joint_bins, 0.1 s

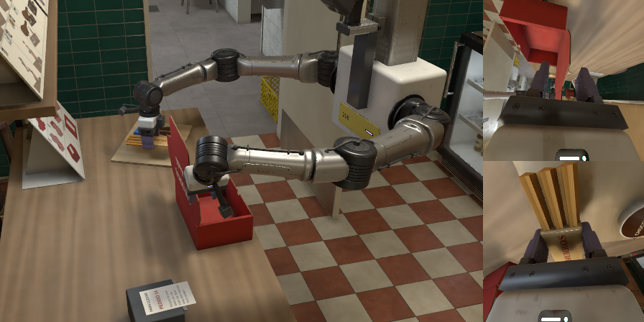R joints 83 45 -86 66 86 -87 -125, 640 -395 70, 1 0 -100, -56 -83 0, 57. L joints 97 25 -90 47 122 -88 -73, 691 185 230, -6 -50 -86, 99 -12 0, 46. Torso joints 316. Base. Camera 1130 1274 1022, -38 -77 -51, -90 44 2

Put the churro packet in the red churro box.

128 128 130 141 128 125 148 138 128 128 128 128 128 128 128 126 128 128 128 128
